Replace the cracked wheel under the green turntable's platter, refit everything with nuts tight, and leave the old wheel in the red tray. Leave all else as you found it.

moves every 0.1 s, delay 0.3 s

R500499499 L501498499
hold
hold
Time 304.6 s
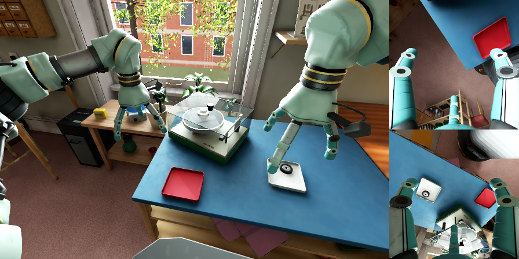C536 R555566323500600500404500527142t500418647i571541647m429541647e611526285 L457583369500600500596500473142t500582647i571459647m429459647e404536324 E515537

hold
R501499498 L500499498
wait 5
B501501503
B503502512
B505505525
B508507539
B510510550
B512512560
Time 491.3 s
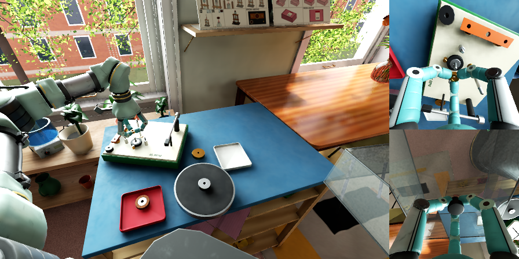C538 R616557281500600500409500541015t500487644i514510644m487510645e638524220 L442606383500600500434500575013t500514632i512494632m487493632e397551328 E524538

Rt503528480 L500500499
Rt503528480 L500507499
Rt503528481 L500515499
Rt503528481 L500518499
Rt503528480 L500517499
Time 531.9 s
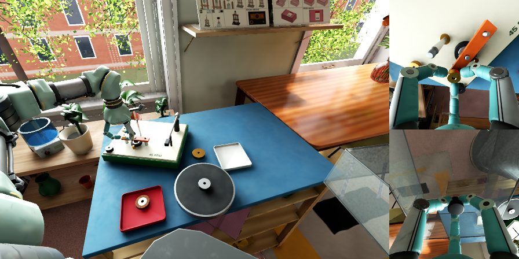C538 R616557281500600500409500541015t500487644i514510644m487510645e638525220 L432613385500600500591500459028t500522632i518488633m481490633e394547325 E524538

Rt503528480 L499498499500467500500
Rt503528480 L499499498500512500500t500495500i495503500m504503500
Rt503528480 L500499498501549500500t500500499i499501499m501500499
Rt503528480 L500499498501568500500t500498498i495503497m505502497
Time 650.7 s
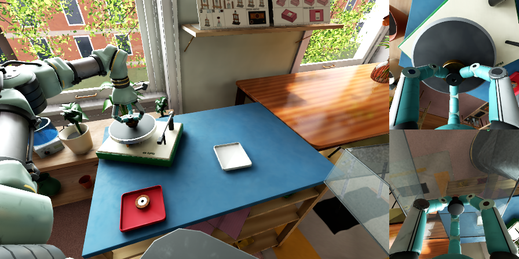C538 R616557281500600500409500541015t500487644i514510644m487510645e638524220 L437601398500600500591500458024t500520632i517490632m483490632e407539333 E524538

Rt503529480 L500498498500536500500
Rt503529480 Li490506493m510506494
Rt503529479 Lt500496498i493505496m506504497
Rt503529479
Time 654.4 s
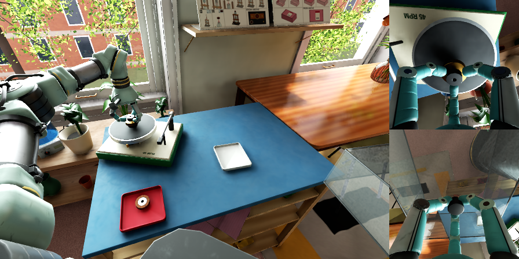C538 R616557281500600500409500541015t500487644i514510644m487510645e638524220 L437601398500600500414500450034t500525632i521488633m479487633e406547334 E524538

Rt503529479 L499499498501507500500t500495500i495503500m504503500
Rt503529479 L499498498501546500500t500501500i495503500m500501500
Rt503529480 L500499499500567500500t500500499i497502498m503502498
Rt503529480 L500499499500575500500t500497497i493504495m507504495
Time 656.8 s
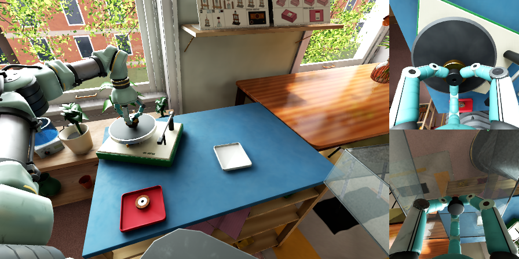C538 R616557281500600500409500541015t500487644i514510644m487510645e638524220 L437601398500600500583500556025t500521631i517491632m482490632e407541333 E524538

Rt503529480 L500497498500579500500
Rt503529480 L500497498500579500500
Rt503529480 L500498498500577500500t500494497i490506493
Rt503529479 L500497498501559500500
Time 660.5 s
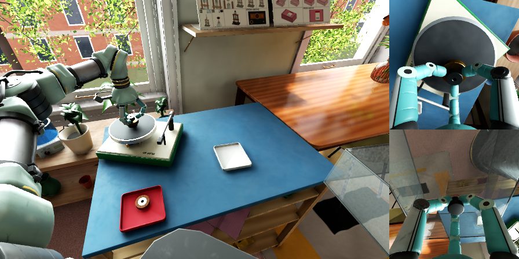C538 R616557281500600500409500541015t500487644i514510644m487510645e638524220 L437601398500600500408500538034t500525633i521488633m478488633e406546334 E524538

Rt503529480 L500498499500421500500
Rt503529480 L499499499500422500500
Rt503529480 L499499499500422500500
Rt503529480 L499499499500427500500t500496500i497502500m503501500
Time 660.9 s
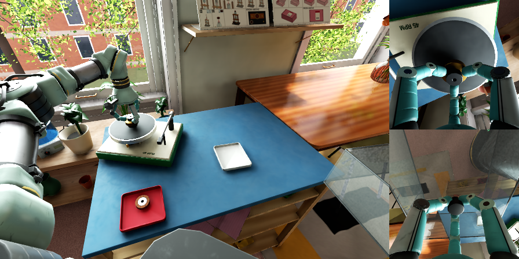C538 R616557281500600500409500541015t500487644i514510644m487510645e638524220 L437601398500600500405500468034t500525633i521488633m478488633e406547334 E524538

Rt503529480 L500498498500462500500t500495500i495503500m504502500
Rt503529480 L500498498501507500500t500495500m504502500
Rt503529480 L500498498501546500500t500501500i499500500m504502500
Rt503529480 L500498499500567500500t500499498i497503497m503502498
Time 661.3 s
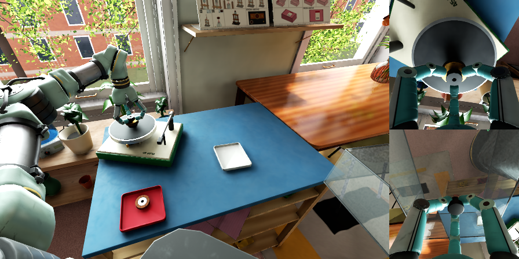C538 R616557281500600500409500541015t500487644i514510644m487510645e638524220 L437601398500600500466500406030t500522633i520488633m480488633e406550334 E524538

Rt503529480 L500499499500575500500t500493495i489507492m511506493e504490502
Rt503529480 L500499499500577500500t500487492i483511487m517509487
Rt503529480 L500498499500578500500t500486492i481511486m519510486
Rt503529480 L500498498500579500500i482511486
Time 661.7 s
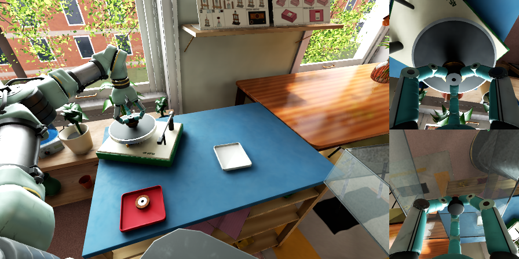C538 R616557281500600500409500541015t500487644i514510644m487510645e638524220 L437601398500600500433500426026t500521632i518489633m482490633e406548334 E524538

Rt503529480 L500497498500579500500t500487492
Rt503529480 L500498498500579500500
Rt503529480 L500498498500579500500
Rt503529480 L500497498500579500500
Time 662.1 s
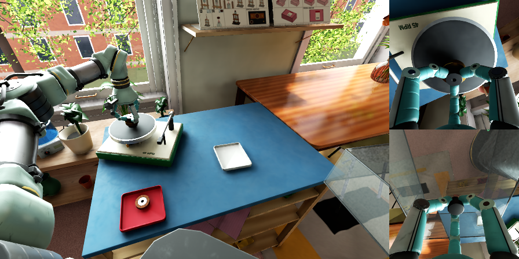C538 R616557281500600500409500541015t500487644i514510644m487510645e638524220 L437601398500600500400500498024t500520632i517490632m482490632e406546334 E524538

Rt503529480 L500497498500579500500
Rt503529480 L500497498500579500500
Rt503529480 L500497498500579500500
Rt503529480 L500497498500577500500
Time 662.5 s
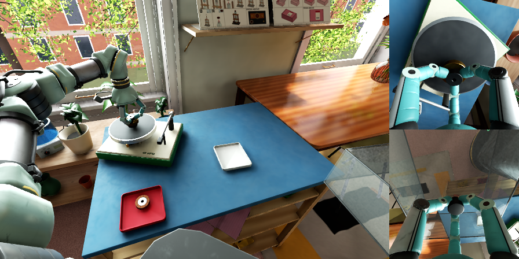C538 R616557281500600500409500541015t500487644i514510644m487510645e638524219 L437601398500600500424500564024t500520632i517490632m482490632e406544334 E524538

Rt503529480 L500497498500564500500
Rt503529480 L500497498500547500500
Rt503529480 L500497499500528500500
Rt503529480
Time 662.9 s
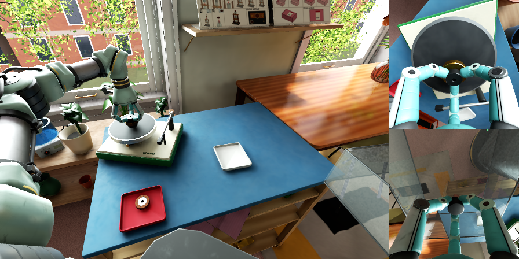C538 R615557281500600500409500541015t500487644i514510644m487510645e638524219 L437601398500600500495500600024t500520632i517490632m482490632e406543333 E524538

Rt503529480
Rt503529480 Li484513486m520508485
Rt503529480
Rt503529480
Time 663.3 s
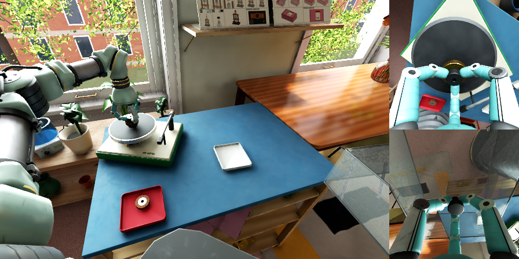C538 R616557281500600500409500541015t500487644i514510644m487510645e638524219 L437601398500600500535500594024t500520632i516489632m481491632e407542333 E524538

Rt503529480 L500498498501503500500
Rt503529480 L500498498501521500500
Rt503529480 L500498498500542500500
Rt503529480 L500498499500560500500
Rt503529480 L500498499500568500500i485516486m522504485
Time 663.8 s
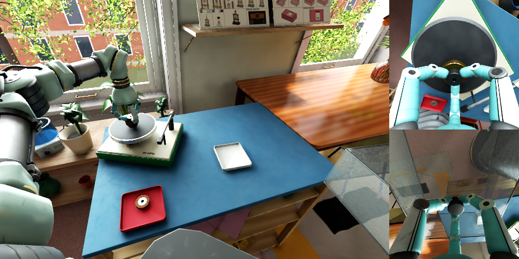C538 R616557281500600500409500541015t500487644i514510644m487510645e638524220 L437601398500600500537500593024t500520632i516489632m481492632e407542333 E524538

Rt503529480 L501498498500555500500i487519486m524502485
Rt503529480 Li490523487m523501486
Rt503529480 Li491525486m522499487
Rt503529480 L499498500i491527485m521498487
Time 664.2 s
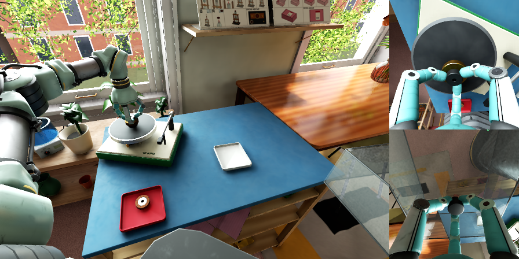C538 R616557281500600500409500541015t500487644i514510644m487510645e638524220 L437601398500600500581500559025t500520632i512483632m480496631e407541333 E524538

Rt503529480
Rt503529480 Li492528484m521496488
Rt503529480
Rt503529480 Lt500489493i489523486m517497491
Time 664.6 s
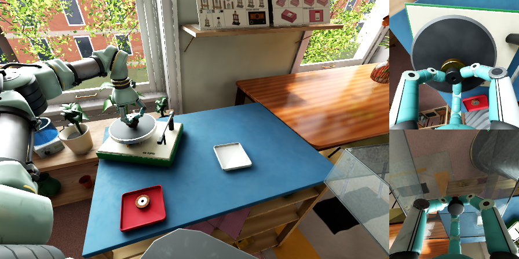C538 R616557281500600500409500541015t500487644i514510644m487510645e638524220 L437601397500600500591500541024t500520632i512482632m482497631e407540334 E524538

Rt503529480 Lt500496497i496510496m506500497
Rt503529480 L499498501500497500500t500501500i500499500m499500500
Rt503529480 L499498501500479500500t500502500i502499500m498500500
Rt503529480 L499498501500457500500t500504500i504498500m497499500
Rt503529480 L499499500500438500500t500504500i505499500m497498500
Rt503529480 L499499499500433500500t500495500i502510500m502495501
Rt503529480 L499499498500459500500t500493500i500511500m502495501
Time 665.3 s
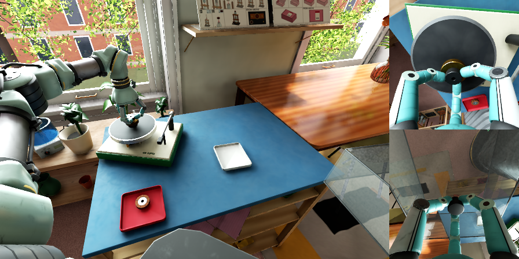C538 R616557281500600500409500541015t500487644i514510644m487510645e638524220 L437601398500600500588500548028t500522633i512480632m480495632e407541334 E524538

Rt503529480 L499499498500496500500i499509500
Rt503529480 L499499498501528500500t500499498i499504498m504500498
Rt503529480 L499499499500546500500t500492495i490508492m512506493
Rt503529480 L500499498500553500500t500489492i485510488m515509489
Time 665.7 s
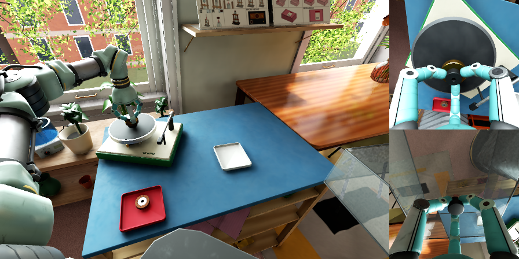C538 R616557281500600500409500541015t500487644i514510644m487510645e638524220 L437601398500600500549500587027t500520633i516487633m480491633e407542334 E524538

Rt503529480 L500498498500553500500t500487492m515509490
Rt503529480 L501498498500541500500t500486491i487514488m517508489
Rt503529480 L501498498500526500500t500484490i487517487m521506487
Rt503529480 Lt500484489i486519486m521505487
